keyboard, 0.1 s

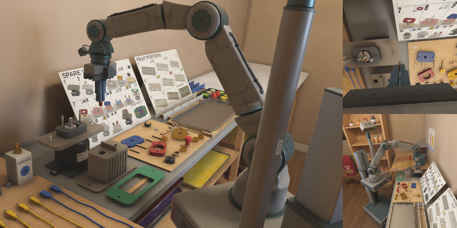R -212 348 1015, 0 100 0, 50 0 87, 3. Base. Camera 563, 3 35 93, 100 -9 0

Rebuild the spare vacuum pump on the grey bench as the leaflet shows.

> a16 r4 s15 x3
